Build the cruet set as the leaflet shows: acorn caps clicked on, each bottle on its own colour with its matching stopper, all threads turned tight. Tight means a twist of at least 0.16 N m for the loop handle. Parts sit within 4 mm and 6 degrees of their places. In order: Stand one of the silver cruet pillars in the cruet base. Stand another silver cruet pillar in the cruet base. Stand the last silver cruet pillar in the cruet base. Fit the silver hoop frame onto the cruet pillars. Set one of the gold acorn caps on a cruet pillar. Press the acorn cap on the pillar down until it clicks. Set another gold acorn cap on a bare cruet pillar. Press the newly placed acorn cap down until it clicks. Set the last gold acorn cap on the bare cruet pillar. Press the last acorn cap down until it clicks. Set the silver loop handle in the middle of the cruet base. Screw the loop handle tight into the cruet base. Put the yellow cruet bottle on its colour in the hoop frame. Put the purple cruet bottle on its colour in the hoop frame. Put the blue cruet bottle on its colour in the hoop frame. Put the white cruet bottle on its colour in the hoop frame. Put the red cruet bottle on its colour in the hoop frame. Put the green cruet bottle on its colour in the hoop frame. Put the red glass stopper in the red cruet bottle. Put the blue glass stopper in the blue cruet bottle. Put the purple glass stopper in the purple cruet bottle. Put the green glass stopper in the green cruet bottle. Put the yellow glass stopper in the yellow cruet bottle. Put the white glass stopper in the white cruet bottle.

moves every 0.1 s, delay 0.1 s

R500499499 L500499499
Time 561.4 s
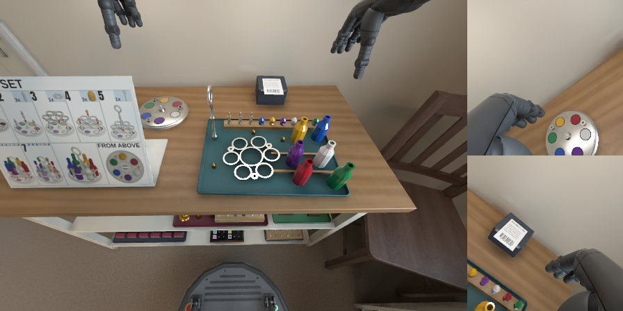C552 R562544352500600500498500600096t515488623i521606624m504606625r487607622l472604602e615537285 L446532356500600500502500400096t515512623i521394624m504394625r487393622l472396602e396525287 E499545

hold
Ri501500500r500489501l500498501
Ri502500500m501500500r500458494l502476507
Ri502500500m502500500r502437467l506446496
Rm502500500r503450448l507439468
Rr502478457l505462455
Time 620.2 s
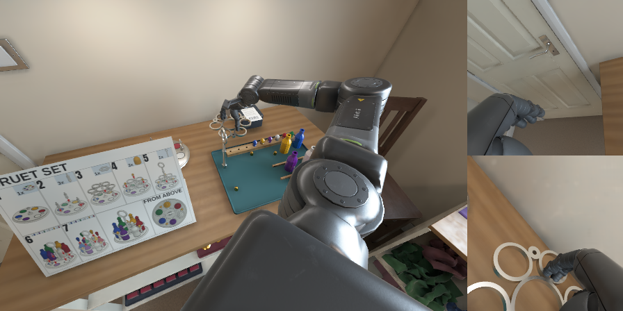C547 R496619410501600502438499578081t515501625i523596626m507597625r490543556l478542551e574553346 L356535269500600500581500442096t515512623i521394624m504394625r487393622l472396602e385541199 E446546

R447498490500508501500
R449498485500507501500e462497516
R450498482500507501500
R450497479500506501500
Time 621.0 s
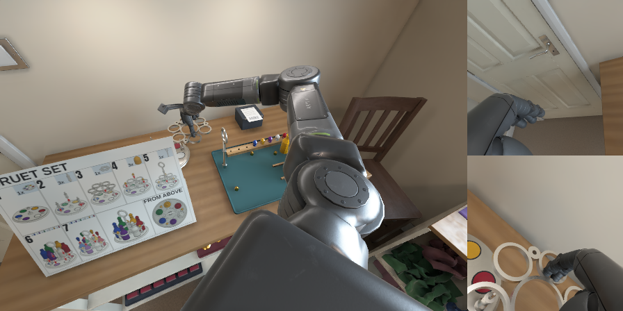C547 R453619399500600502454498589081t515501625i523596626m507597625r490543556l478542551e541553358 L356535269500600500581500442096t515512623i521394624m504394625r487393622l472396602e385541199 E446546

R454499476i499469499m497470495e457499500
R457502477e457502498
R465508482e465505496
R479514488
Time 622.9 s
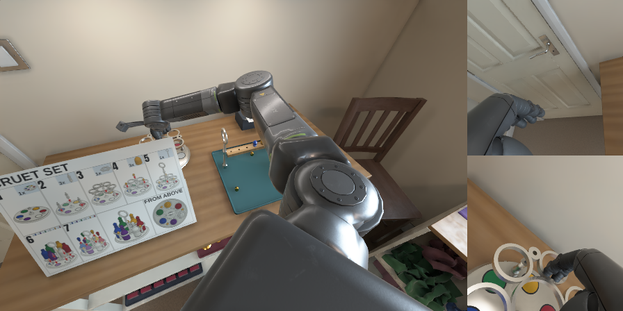C547 R428626386499600501456498590081t514501625i523597626m506597625r490543556l478542551e516557358 L356536269500600500581500442096t515512623i521394624m504394625r487393622l472396602e386541199 E446546

R501502498
R501503499
R501503499
R500503499
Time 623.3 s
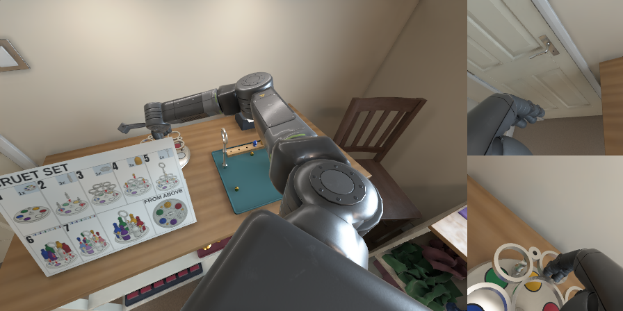C547 R428628385498600501455499589081t514501625i523597626m506597625r490543556l478542551e517557358 L356536269500600500581500442096t515512623i521394624m504394625r487393622l472396602e386541199 E446546

R500503499
R500504499
R500504499
R501503499
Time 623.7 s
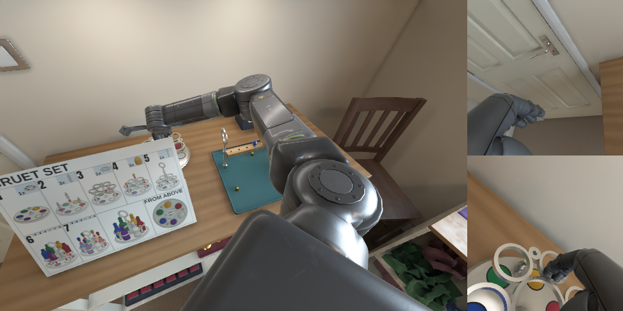C547 R428631386498600500455499589081t514501625i523597626m506597625r490543556l478542551e516559357 L356536269500600500581500442096t515512623i521394624m504394625r487393622l472396602e386541199 E446546

hold
R501499498
hold
hold
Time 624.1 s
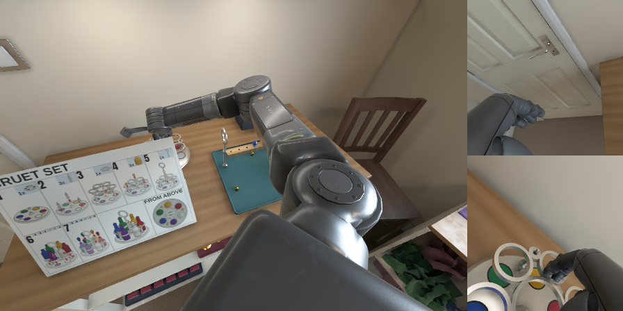C547 R428632386498600501455499589081t514501625i523597626m506597625r490543556l478542551e516559357 L356536269500600500581500442096t515512623i521394624m504394625r487393622l472396602e386541199 E446546

R500498499
hold
R500499499t502531498i501484501m499484499
Rt501500500i500500501m500500501
Rt500499500i500501500m500501500
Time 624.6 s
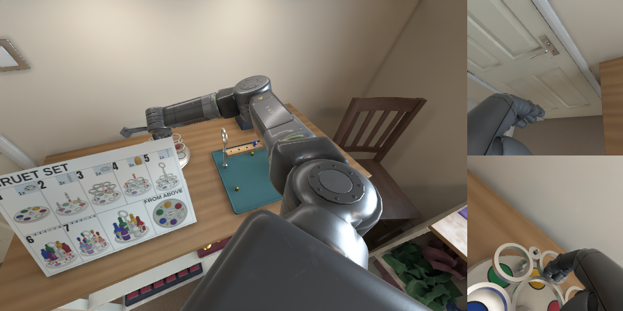C547 R428632386498600501455499589082t514500625i523597626m506597625r490543556l478542551e516559357 L356536269500600500581500442096t515512623i521394624m504394625r487393622l472396602e386541199 E446546

Rt500499500i500501500m500502500
R501499498500500500500t500499501i500501500m500502500
Rt500499500i500502500m500502500
Rt500494499i501506499m500505500r500498504l500499501
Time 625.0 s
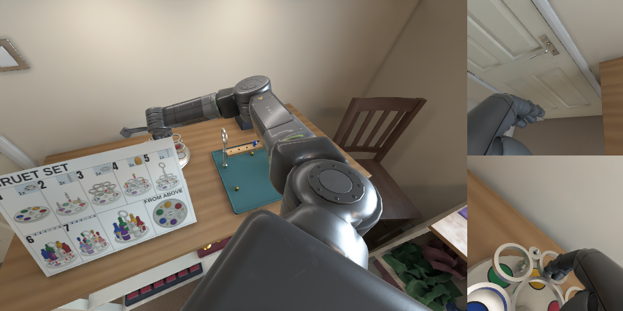C547 R428632385498600501455498589088t514497625i523600626m507600626r490543556l478542551e516559357 L356536269500600500581500442096t515512623i521394624m504394625r487393622l472396602e386541199 E446546

Rt501493499i501506499r500499503l501498505
Ri501502499r500498507l500499504
Rr500500504l500499503
R500496500r500500504l500500502
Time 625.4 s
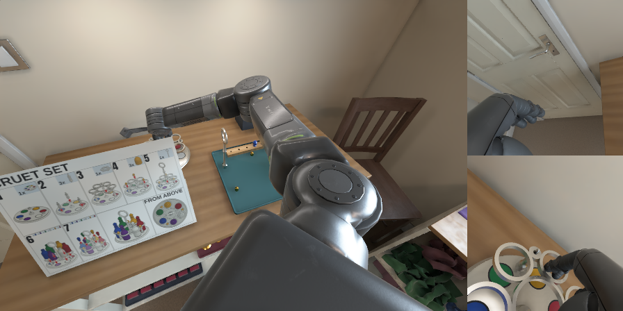C547 R428632385498600501455499589096t515490624i524603625m507605626r490541561l478540555e516560357 L356536269500600500581500442096t515512623i521394624m504394625r487393622l472396602e386541199 E446546

R500491499r500500502
R501484499i500504499r500500502l500500502
R501478499i500504499
R501479499r500499501l500500502e501489501
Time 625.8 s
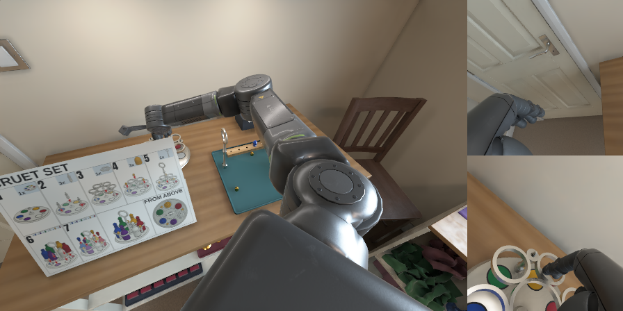C547 R428629385498600501455499589096t515490624i524601626m507605626r490541564l478540557e516558358 L356536269500600500581500442096t515512623i521394624m504394625r487393622l472396602e386541199 E446546

R500488499r500499501l501500501
Rr500499501l501500501
hold
Rl500499501
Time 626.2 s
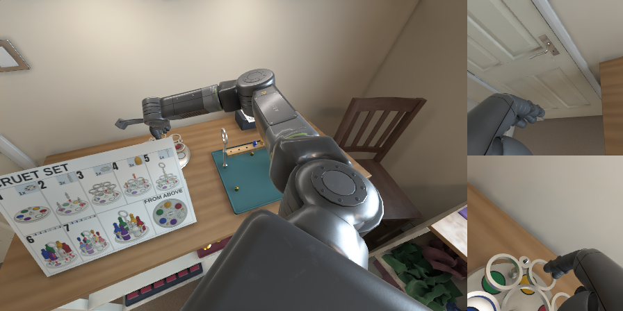C547 R428624386498600501455499589096t515490624i524604625m507605626r490540566l479540559e517555358 L356536269500600500581500442096t515512623i521394624m504394625r487393622l472396602e385541199 E446546

R508496502t500507501i500494501m500495500
R522492507501498499500t500513501i500489501m500490500
R535491513502496499500t500513500i500489500m500489500
R544494517502495498500t500510500i500491500m500489500
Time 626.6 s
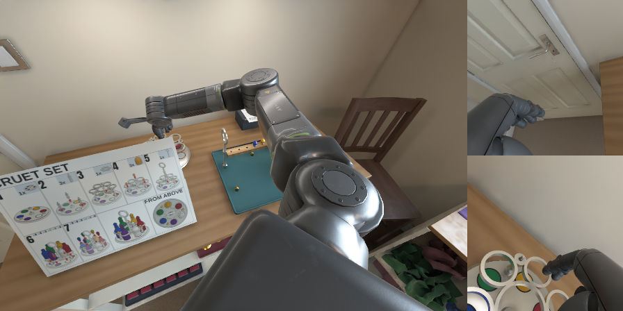C547 R432623387499600501454498589086t515497625i524597626m507600626r490540566l478539560e521555359 L356536269500600500581499442096t515512623i521394624m504394625r487393622l472396602e386541199 E446546

R548497518502494498500t500510500i500490500m500488500
R549498518502493497500t500513500i500490500m500488500
R549499517502492497500t500511500i500491500m500488500
R549499514503491497500t500510500i500490500m500488500
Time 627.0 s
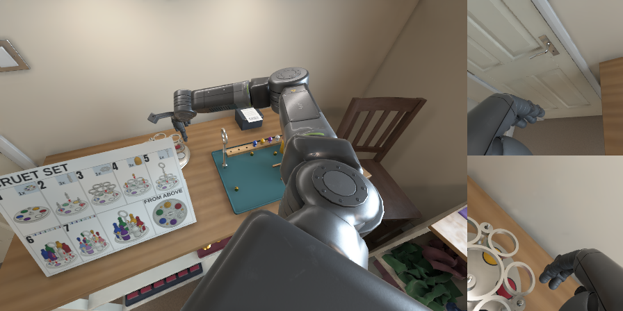C547 R453621396502600505445497584054t515514625i524583626m507583626r490540566l478539560e544554358 L356535269500600500581500442096t515512623i521394624m504394625r487393622l472396602e385541199 E446546

R551499510503491497500t500509500i500488500m500487500
R552499505503491496500t500509500i500489500m500494500
R552499502503491496500t500503500m500495500
R553499499503491496500i500498499m500498499
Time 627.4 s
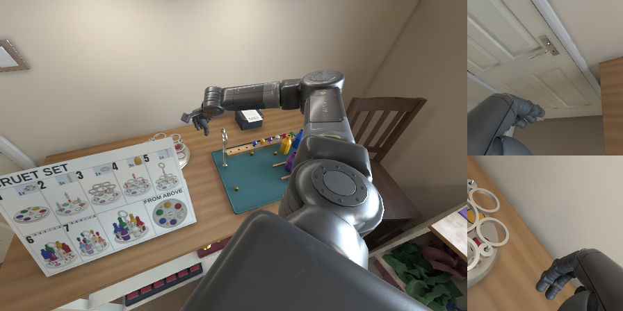C547 R475621400506599510435496576030t515524625i524569626m507570626r490540566l478539560e563554352 L356536269500600500581500442096t515512623i521394624m504394625r487393622l472396602e385541199 E446546

R552498497503491496500t500506499i500496499m500495499r500500499l501500499
R551498494503490497500t500502500i500499500m500499500r500500501l501500500
R552499492503490497500t500501500e541501471
R552499490503491496500r500500501e540503468
